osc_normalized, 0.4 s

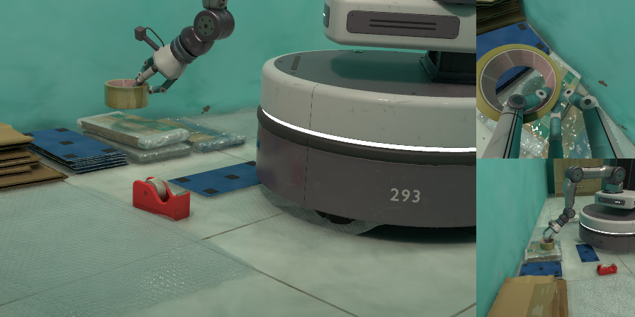R 532 -181 141, 71 -27 -64, -35 -93 0, 4, tips 0 -13 122, 5 3 119, -6 3 120. Camera 131 1460 478, 11 -95 -28, -99 -12 5

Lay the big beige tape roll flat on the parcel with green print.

[0.006, -0.280, -0.131, 0.000, -0.009, -0.124, 0.93, 0.000, 0.000, 0.000, 0.013, -0.006, 0.007, -0.006, 0.000, 0.001]
